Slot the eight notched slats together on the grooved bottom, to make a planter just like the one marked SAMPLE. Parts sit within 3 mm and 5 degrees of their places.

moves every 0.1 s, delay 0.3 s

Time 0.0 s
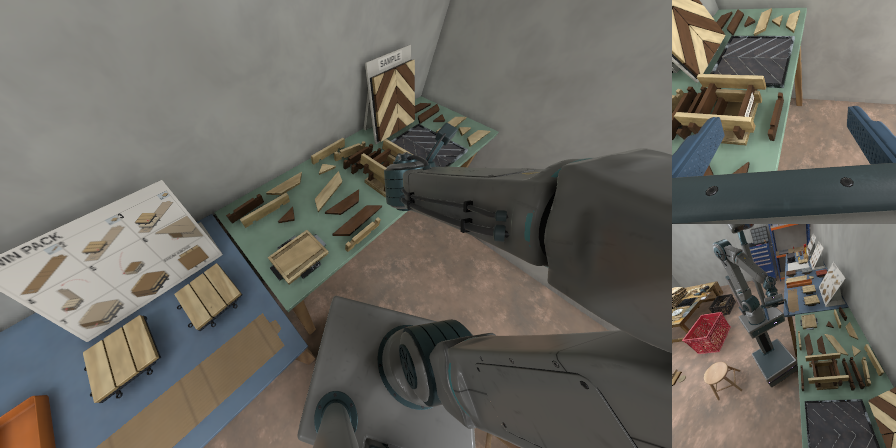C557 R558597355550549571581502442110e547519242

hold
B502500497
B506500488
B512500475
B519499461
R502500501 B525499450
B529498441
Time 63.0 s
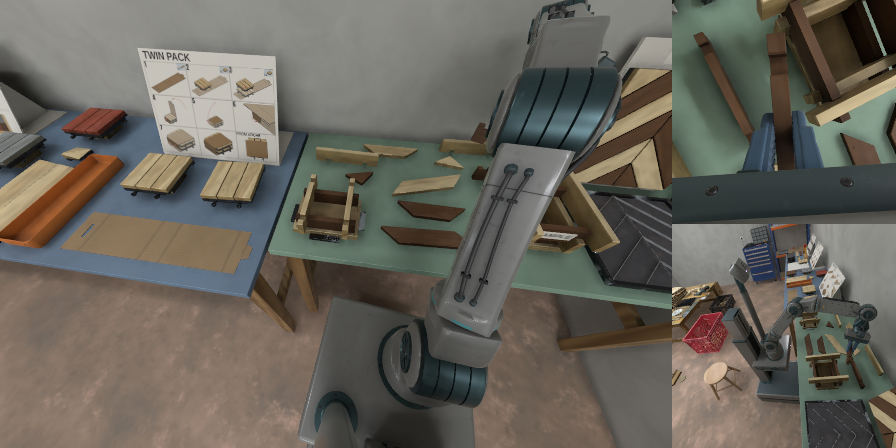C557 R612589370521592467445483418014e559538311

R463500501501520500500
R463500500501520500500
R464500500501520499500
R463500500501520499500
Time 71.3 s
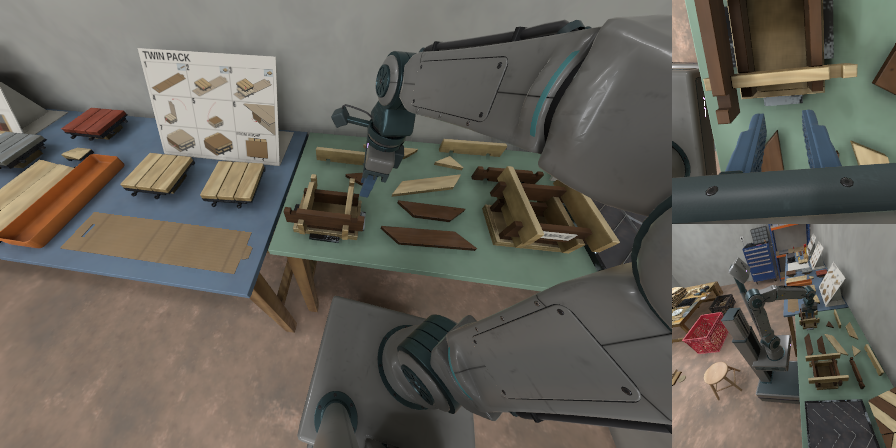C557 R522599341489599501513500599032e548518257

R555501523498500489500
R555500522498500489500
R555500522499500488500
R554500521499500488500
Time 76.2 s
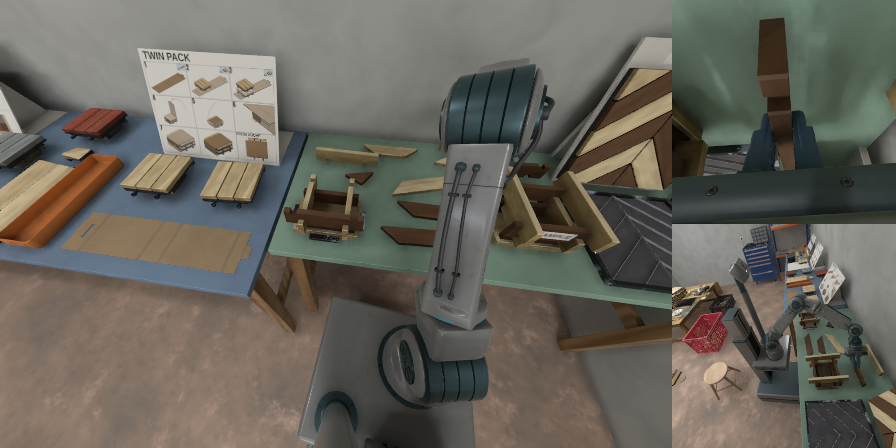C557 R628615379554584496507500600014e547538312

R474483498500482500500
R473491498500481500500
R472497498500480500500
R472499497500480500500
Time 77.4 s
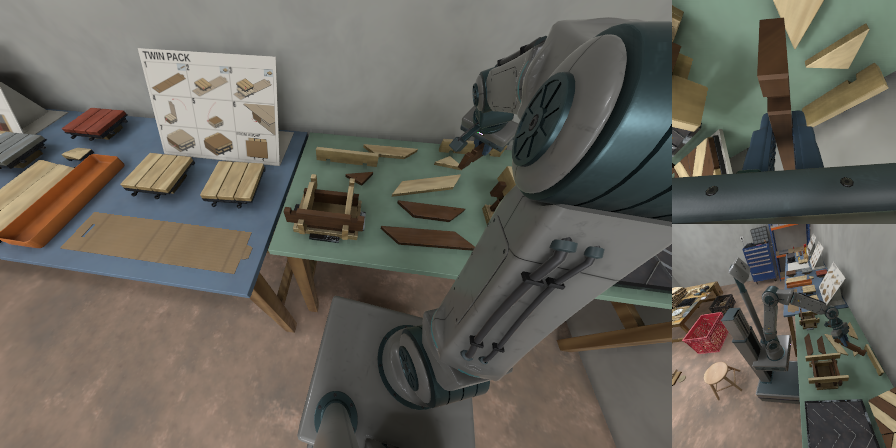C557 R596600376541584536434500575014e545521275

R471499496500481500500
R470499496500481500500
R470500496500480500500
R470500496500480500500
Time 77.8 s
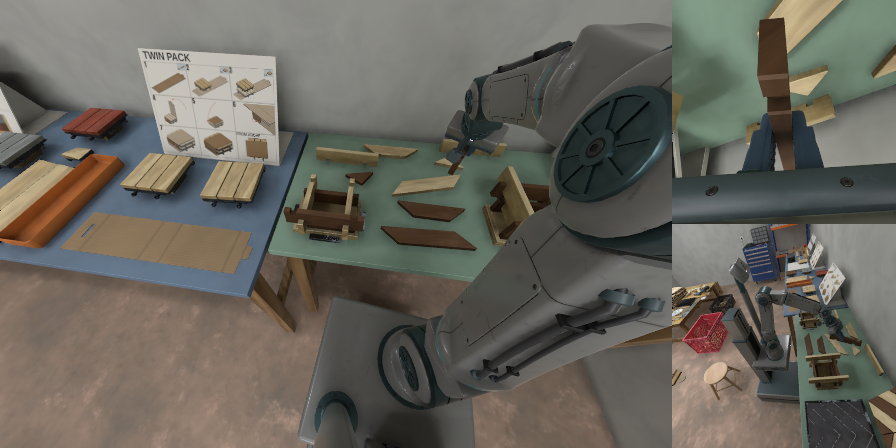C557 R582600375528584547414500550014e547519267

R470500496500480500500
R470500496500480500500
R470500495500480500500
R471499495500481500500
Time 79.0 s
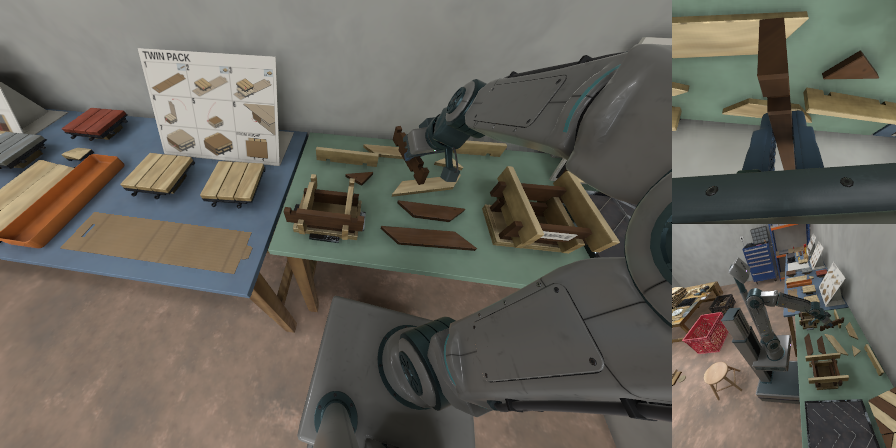C557 R545600368483584552405500470014e549518256

R470500494500480500500
R471500493500481500500
R471500493500481500500
R470500493500480500500
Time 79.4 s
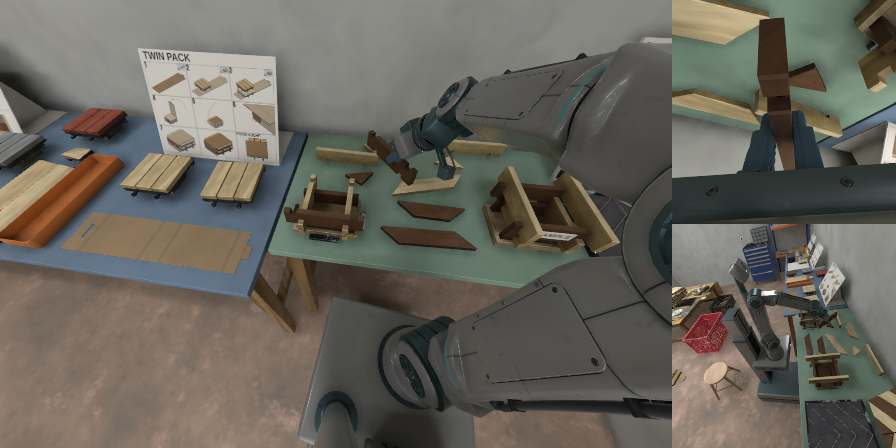C557 R533600366469584545417500444014e548518258

R471500493500480500500
R471500493500480500500
R472499493500480501500
R472500493500481501500
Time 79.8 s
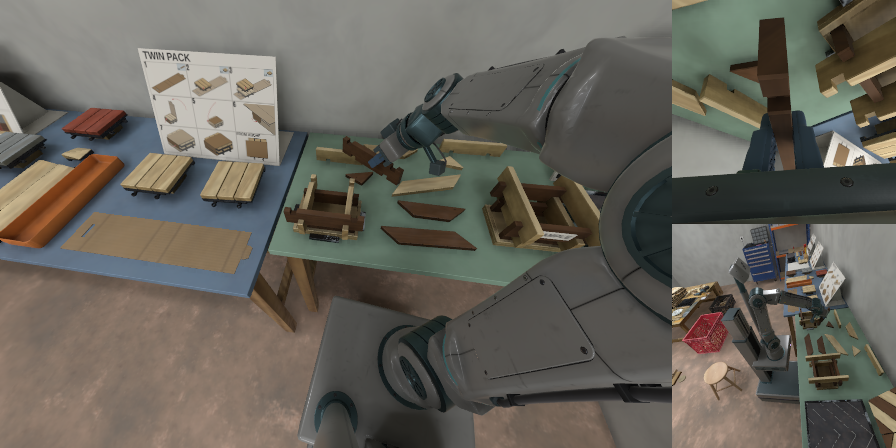C557 R519600362457584533440500420014e547518261

R472500492500481500500
R473500492500482500500
R478500494500484500500
R482502495500487500500
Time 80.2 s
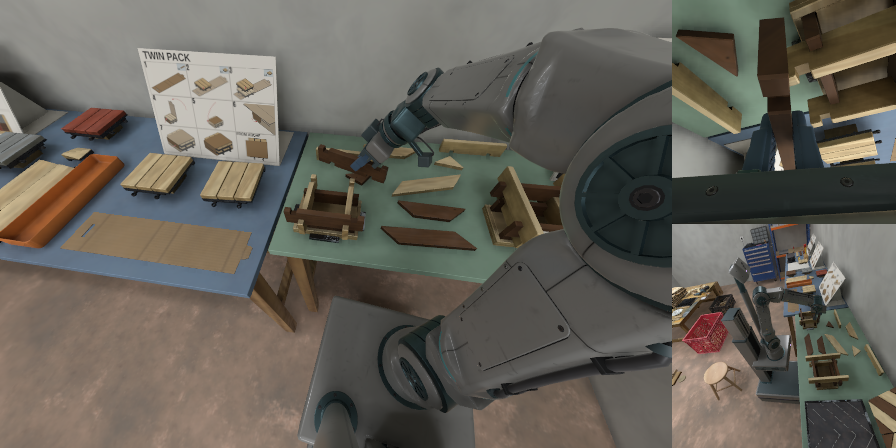C557 R507600359449584519465500406014e543519266

R486505496500490500500
R490507497500493500500
R496507499
R499506500
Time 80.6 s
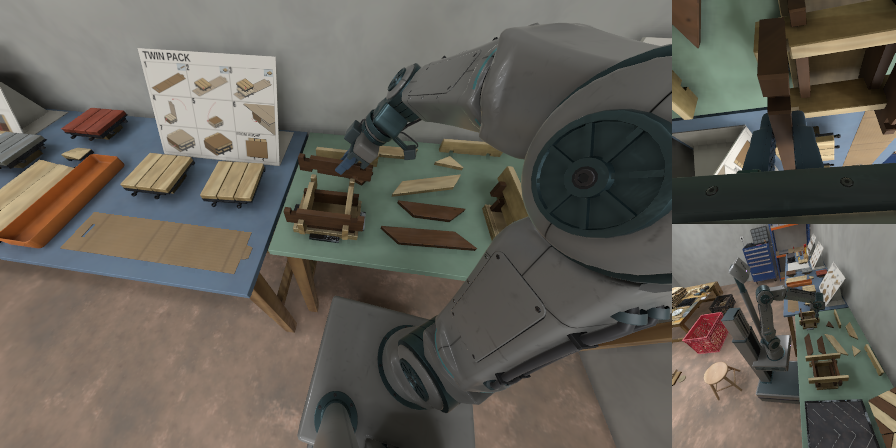C557 R499601357446584509484500401014e541520270

R500504500
hold
hold
hold
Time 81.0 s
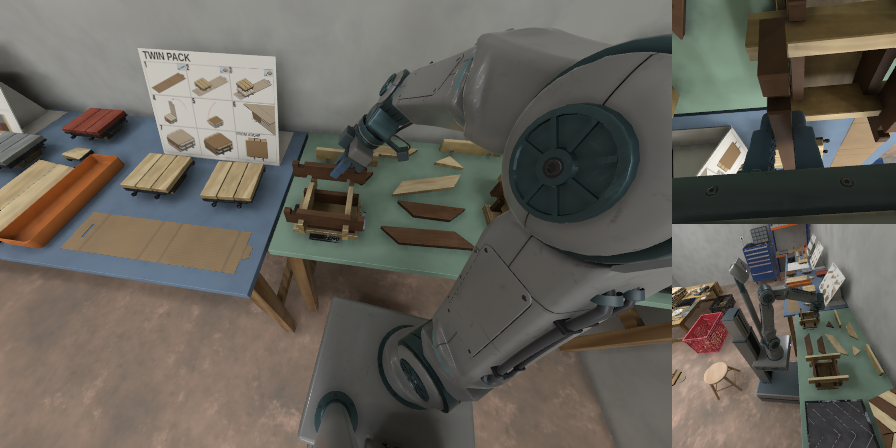C557 R498604356446584507487500401014e540520272

R502500500
R504502500
R505503500
R503504500
R502504500
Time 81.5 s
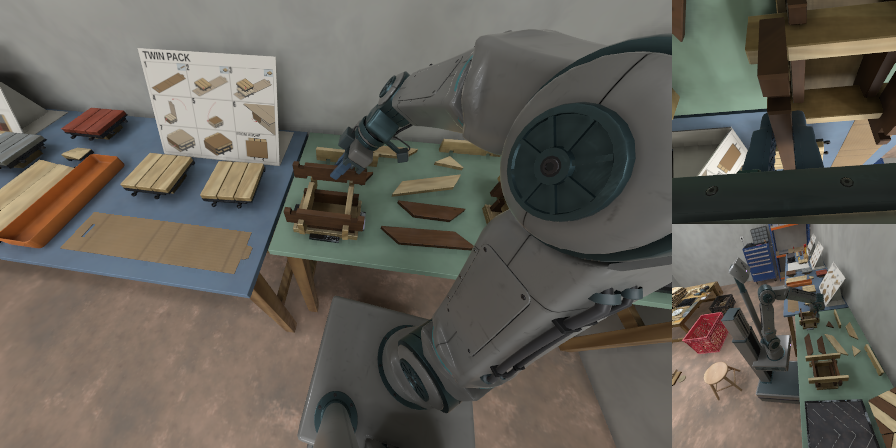C557 R499605356446584507487500401014e540520272

R501505500
R500505500
R500505500
R500505500
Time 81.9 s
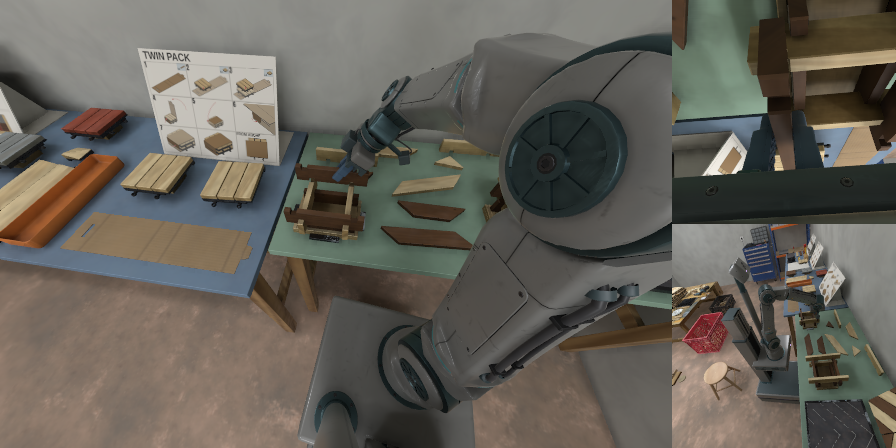C557 R499606356446584507487500401014e539520272

R500506500
R500506500
R500505500
R500504500
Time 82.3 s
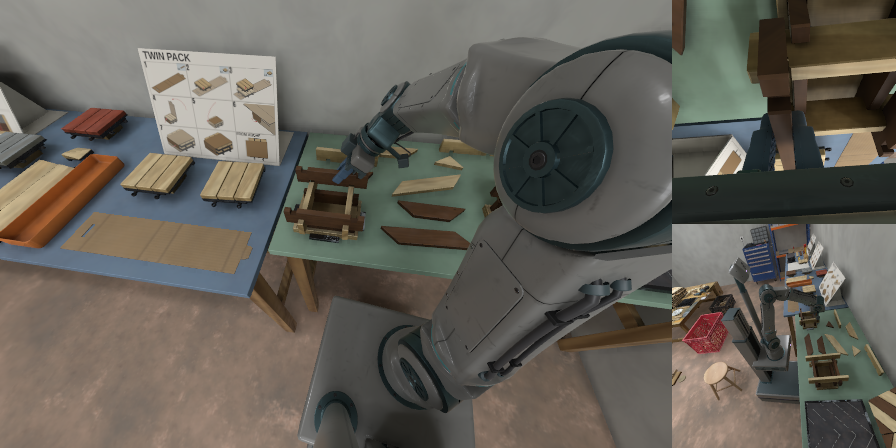C557 R499609356446584507487500401014e539520273

R500505500
R500505500
R500505500
R500505499
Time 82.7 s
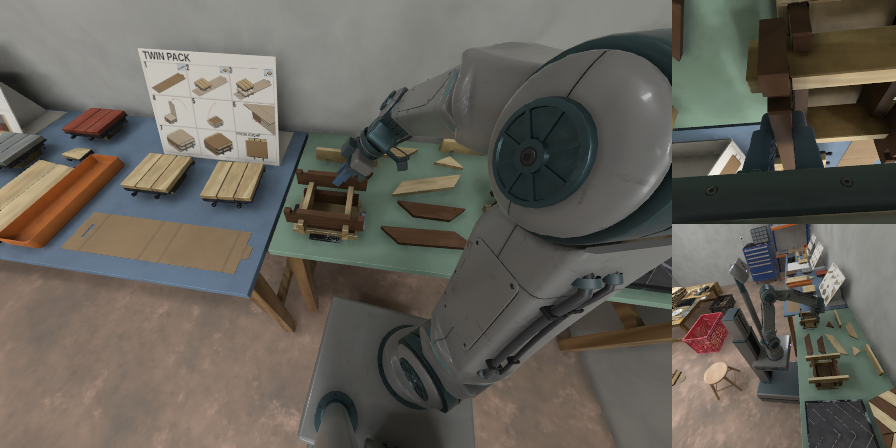C557 R499611356446584507487500401014e538521274

R500504499
hold
hold
R500503500500500500511
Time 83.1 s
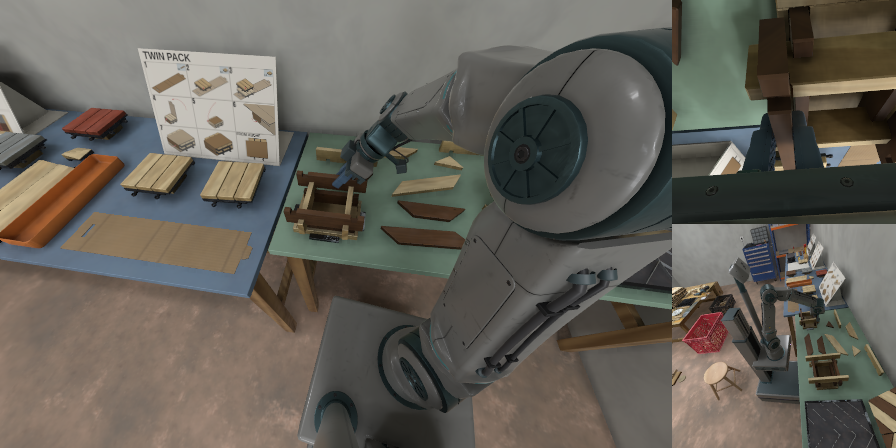C556 R499612356446584508487500401014e538521275

R500502500500499500518
R500501500
R500498500
R500495499
R500492500
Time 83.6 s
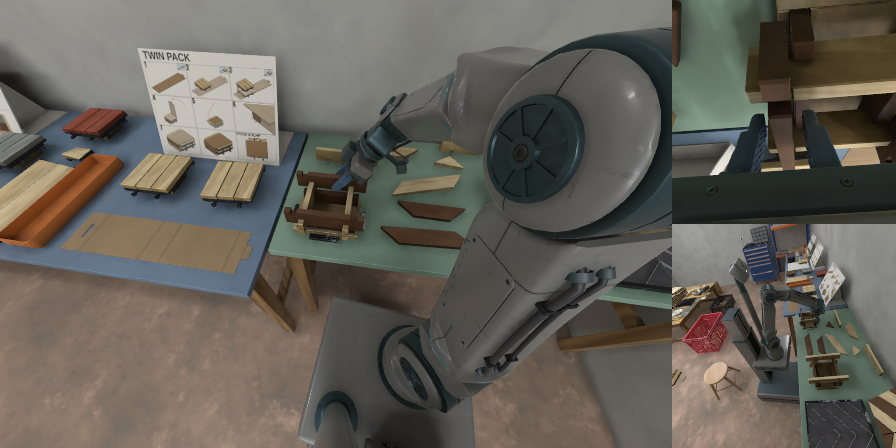C557 R499612356446584507487500401032e538521275

R500484500
R501476500
R503473503
R505476508
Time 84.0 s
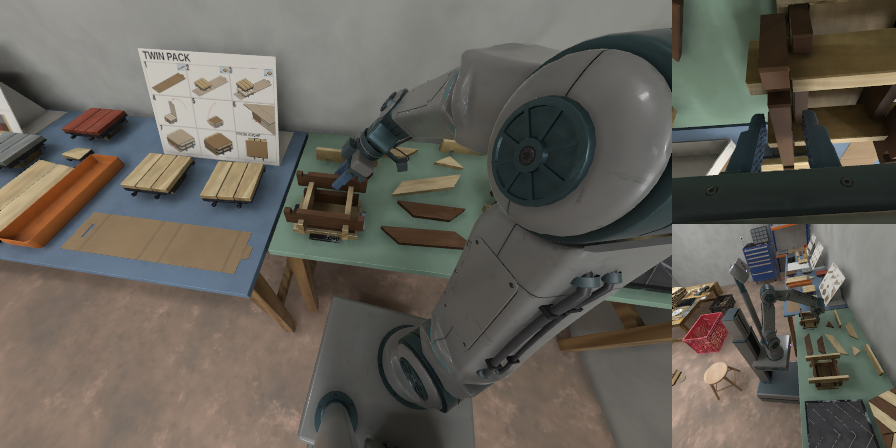C557 R499609356446584507487500401032e539520273

R508483516500501499500
R512490522
R517496530e489507525
R521500536499501499500
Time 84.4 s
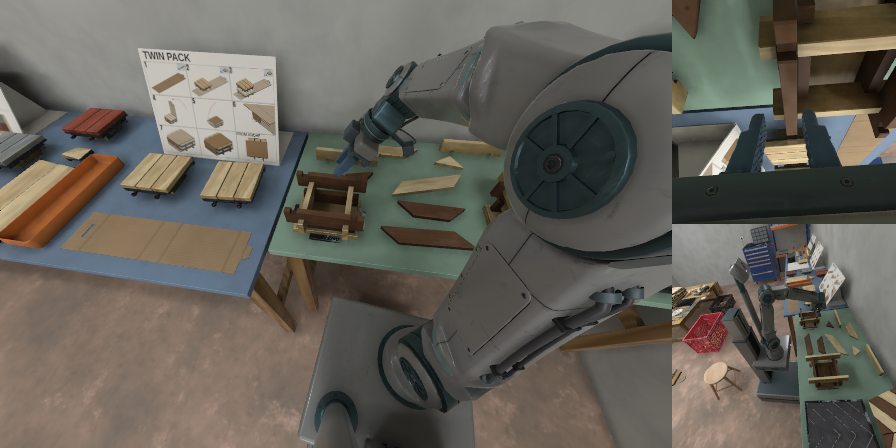C556 R501599360446584507487500401032e540520273

R522501541
R525502544500501499500
R525507544
R523512540500501499500
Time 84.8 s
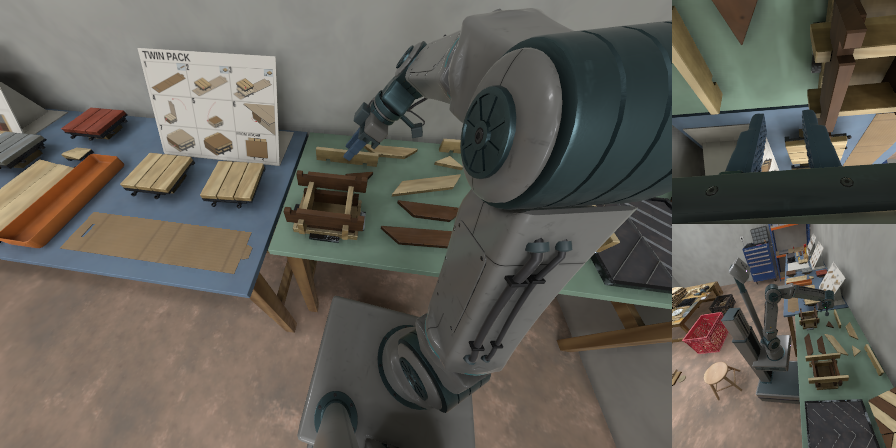C557 R510598377448585507486500401032e535524285

R519518534
R516522527
R511524520
R507523513e497511516
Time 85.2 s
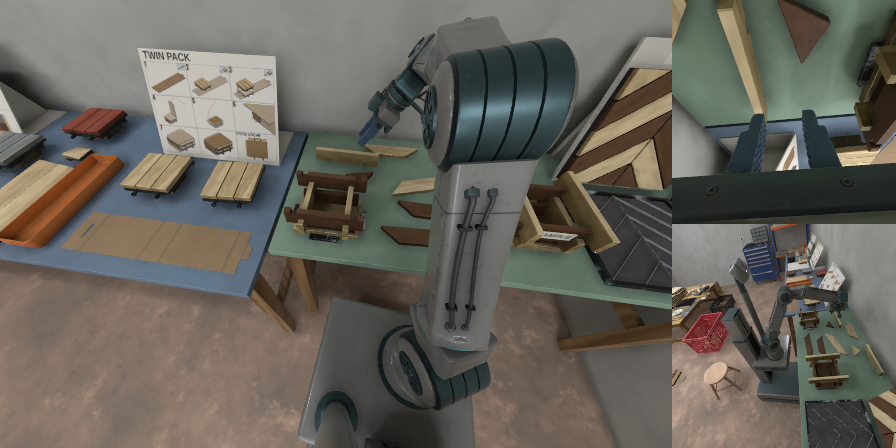C557 R519604393449585507485499401032e534532302

R504518506
R501513502
hold
R500502500
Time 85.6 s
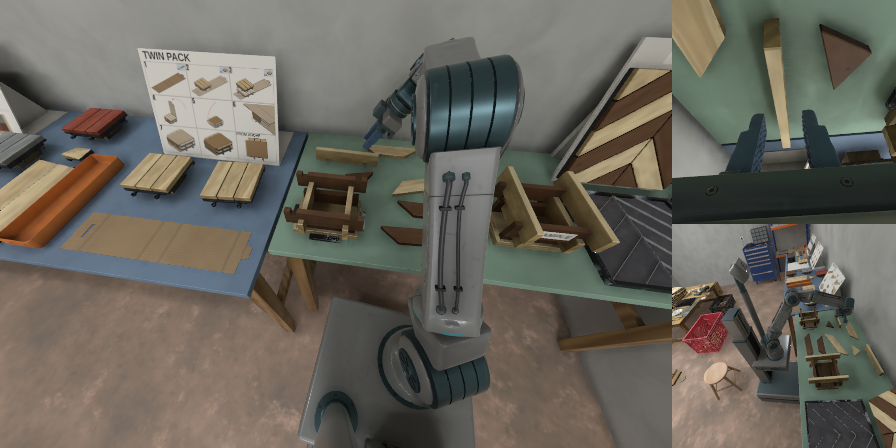C557 R522612397448585507485500401032e534537310

hold
hold
R497505501500500499500
R494511502
R489518503
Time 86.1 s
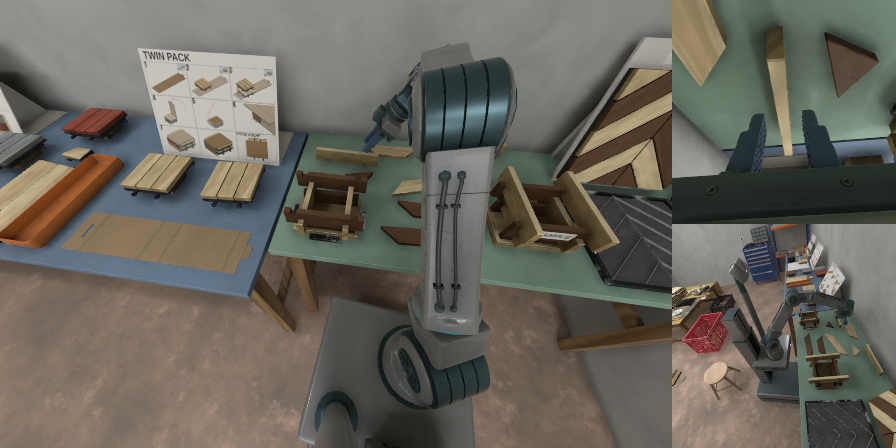C557 R522614398449585508485500401032e534537310

R486521503
R484521503
R485518503
R489512502
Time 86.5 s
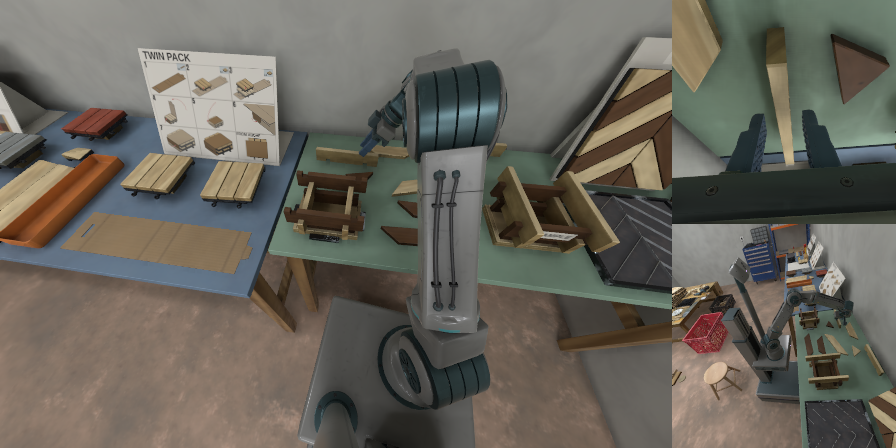C557 R518620399449586508485500401032e532539313

R493508501
hold
R499501500
hold
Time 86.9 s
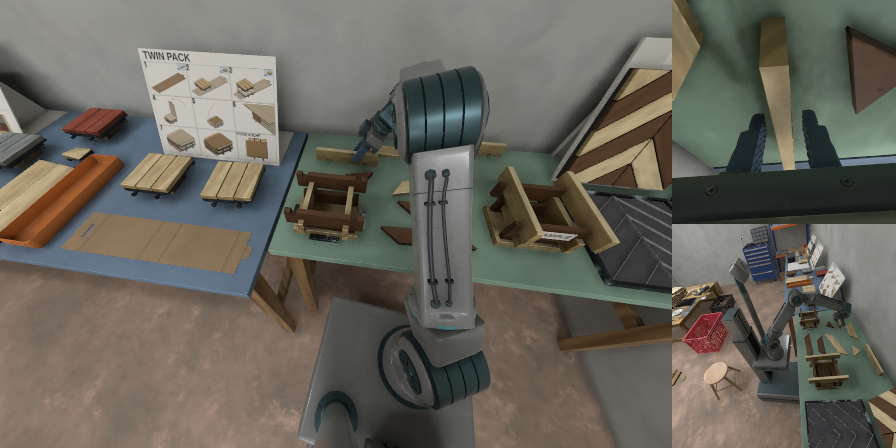C557 R513627399449586508485500401032e530541314

R500500500500500500468
hold
hold
R500500500
hold
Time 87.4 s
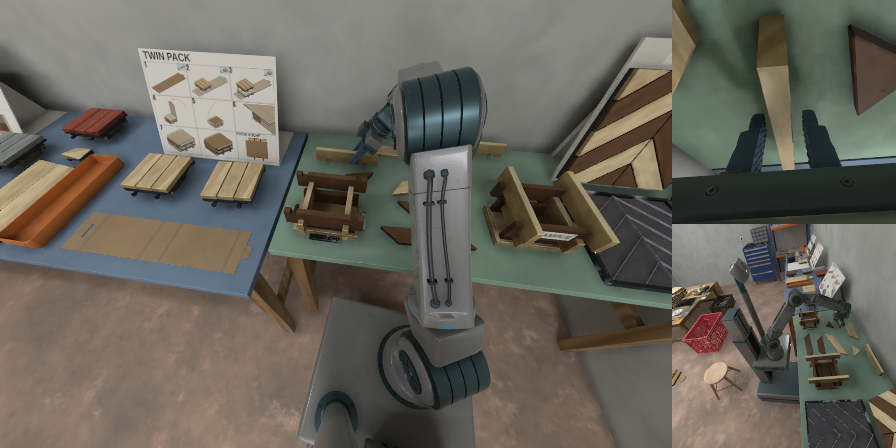C557 R512627399449586508485500401015e530541315

hold
R500494500
R500486499
R500474497500502500500
R500466494500504500500
R499456490501507501500e499481473
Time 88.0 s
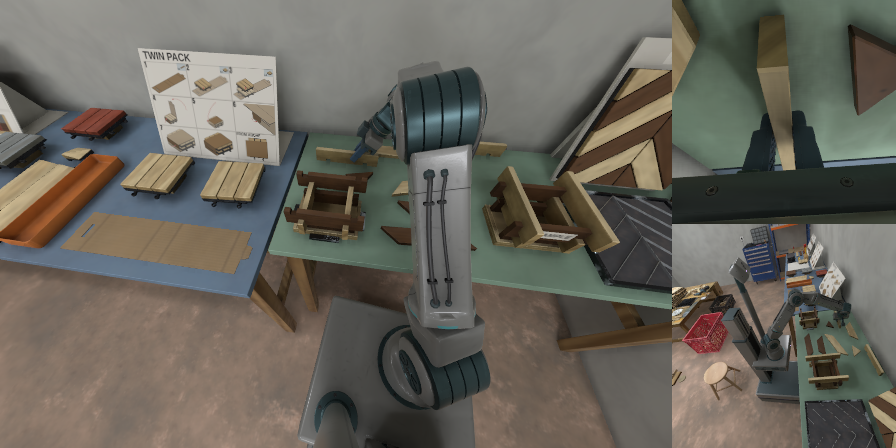C557 R512624399449586508485500401014e530541314

R499451485500511501500
R499451479500514500500
R499455476500517500500
R499464473500518500500
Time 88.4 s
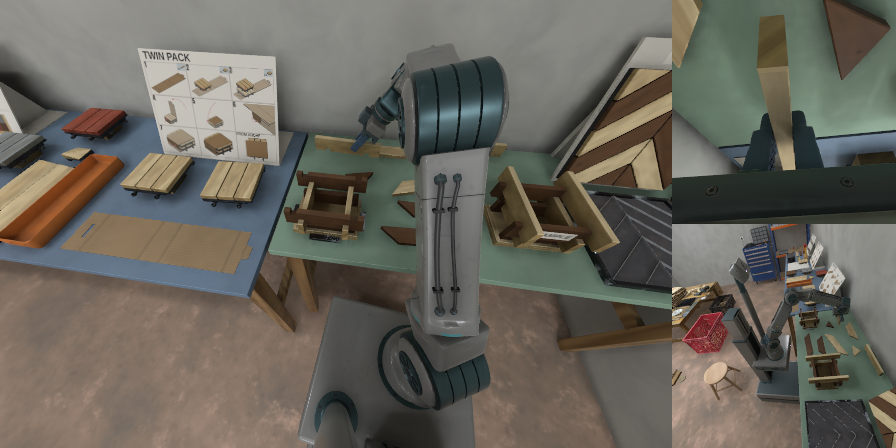C557 R512607395450586513475500403014e530533303

R499473472500519500500
R499484472500520500500
R499492472500520501500
R499497472499520501500
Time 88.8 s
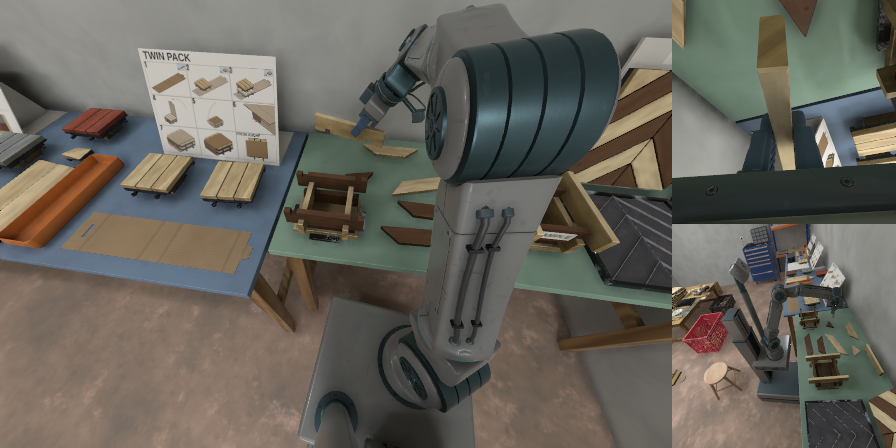C557 R512592385456586526450501413014e534523283

R499498472499519500500
R499499471500519500500
R500500471500520500500
R500500471500520501500
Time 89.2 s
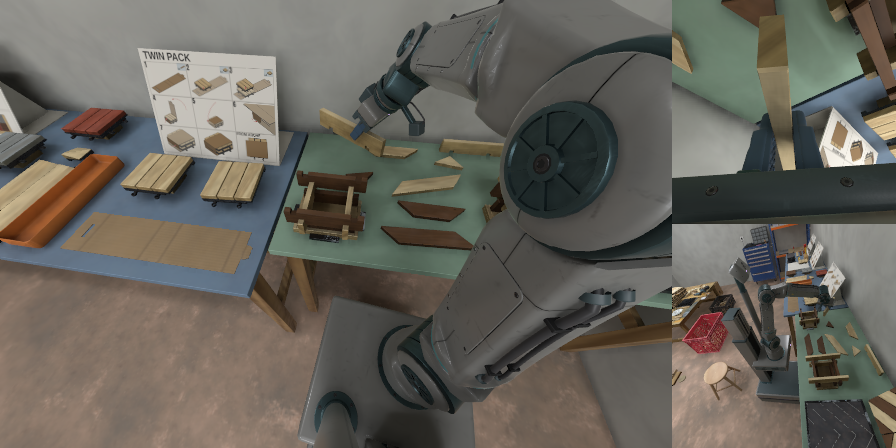C557 R512590374463586536430500429014e543519265

R499499472500520501500
R500499471500520500500
R500500470499520500500
R500500470499520500500
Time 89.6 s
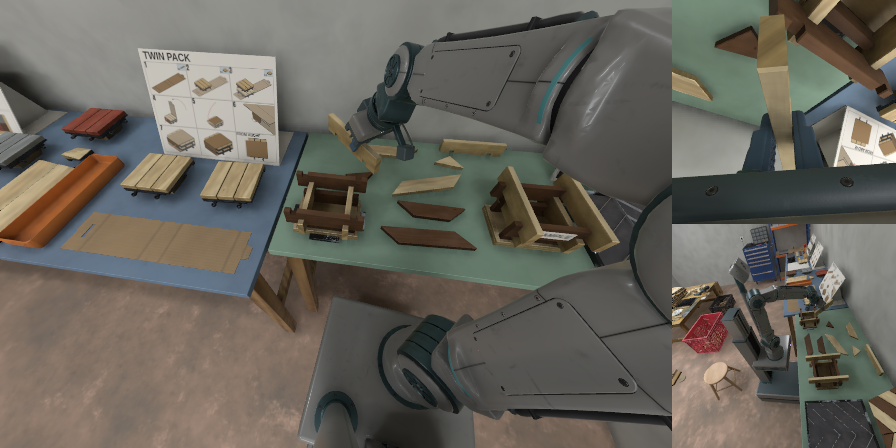C557 R512590362475585546412500452014e552519252

R500500471499520500500e507503478
R500500471500520501500
R500501472500519501500
R500505475500517500500
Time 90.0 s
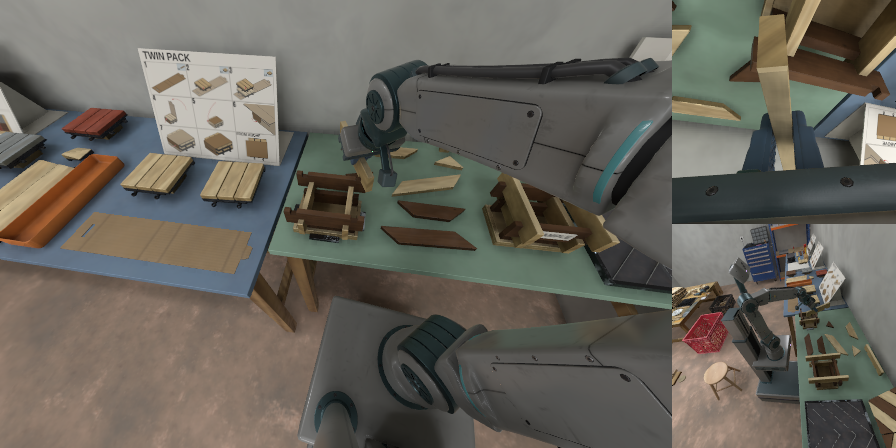C557 R512590350489586551402500479014e556520241

R500509479499514500500
R500514485499510500500
R500518490500507500500
R500516495
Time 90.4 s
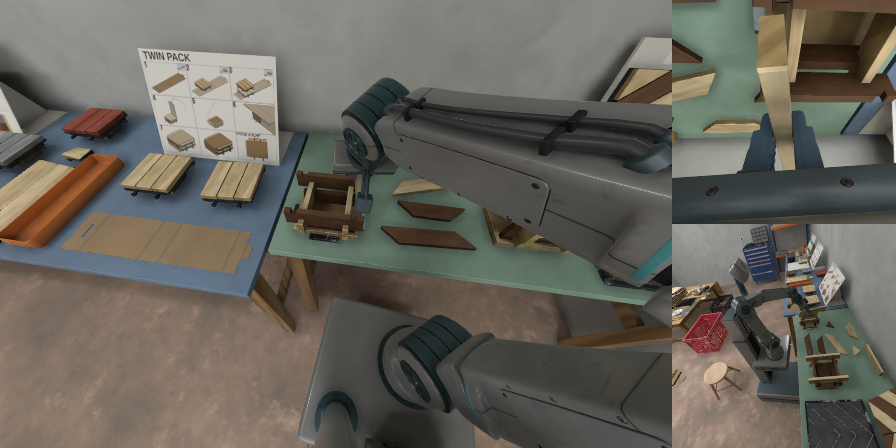C556 R512591339503585552400500505014e556521235

R500512498
R500506500
hold
hold
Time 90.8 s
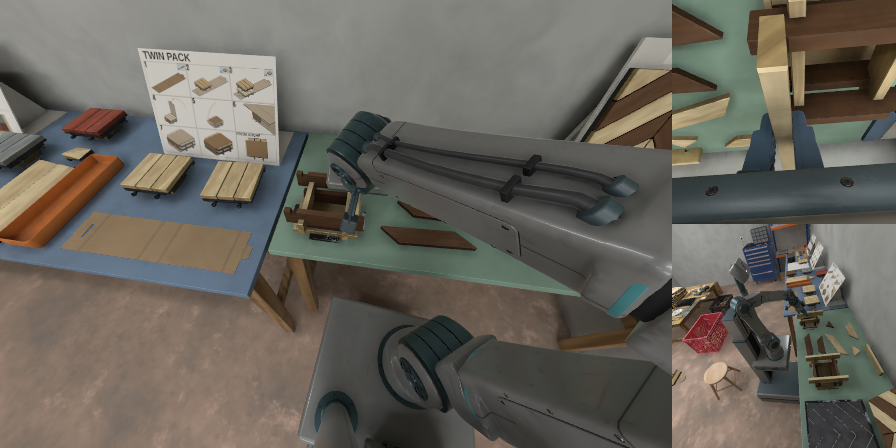C557 R512597335507585551401500513014e555521234

hold
R500501499
R500502497499500500500
R500504497
R500505499
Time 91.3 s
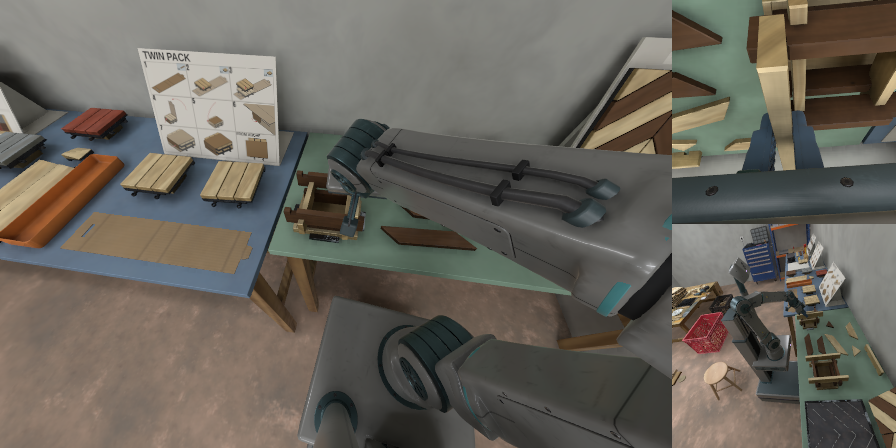C557 R512598335507585551401500513014e554521235

R500506500
R500505500
R500505500
R500505500
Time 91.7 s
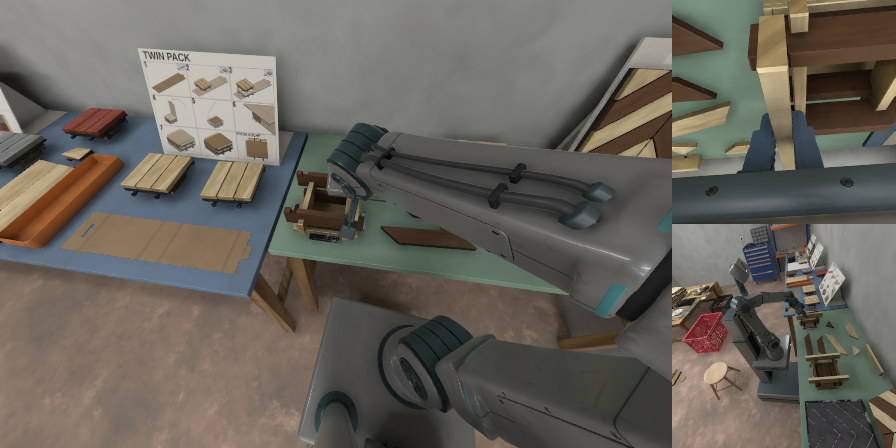C557 R512601334507586551401500513014e554521235

R500506500
R500506500
R500505500500499500500
R500505500
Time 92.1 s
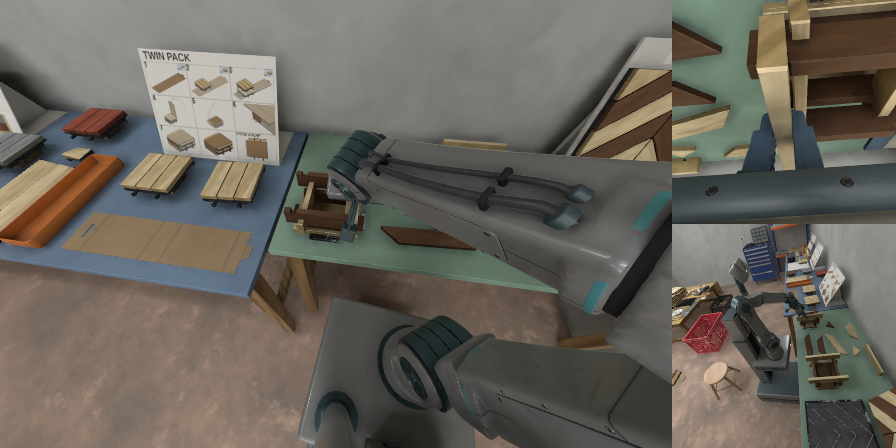C557 R512603334507586551401500513014e553520236

R500506500
R500506500
R500505500
R500505500
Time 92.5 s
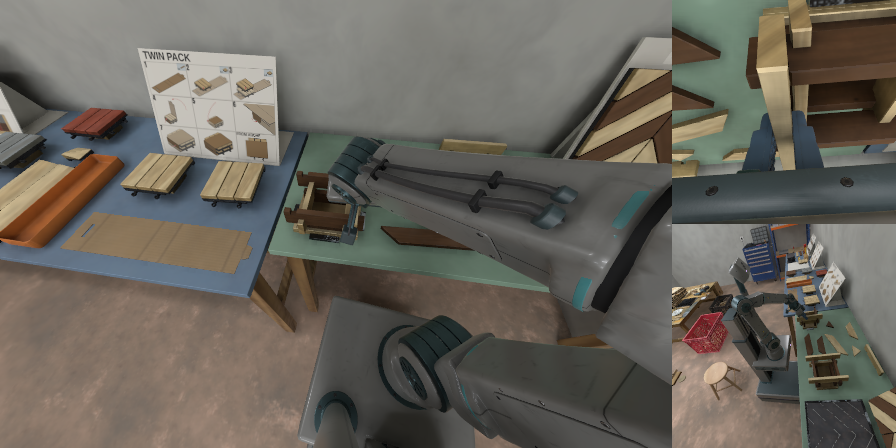C557 R512605334507586551401500512014e553520237

R500504500
hold
R500504500
hold
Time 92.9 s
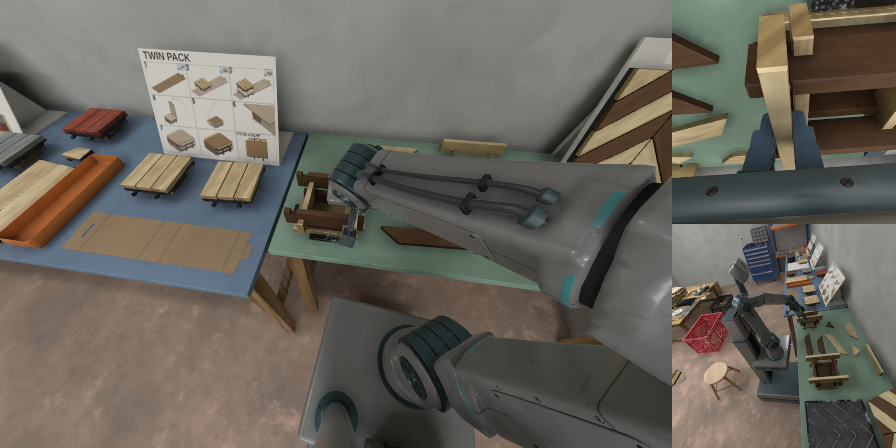C556 R512607334507586551401500512014e552520237

hold
R500503500500500500517
R500501500500500500524
hold
R501498500
R501496500
